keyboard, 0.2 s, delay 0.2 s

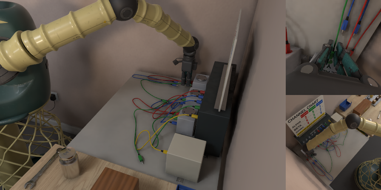R 252 661 1137, 0 100 0, 38 0 93, 13. Base. Camera 709, 0 55 83, 100 0 0

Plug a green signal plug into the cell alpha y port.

> d5 s2 x13
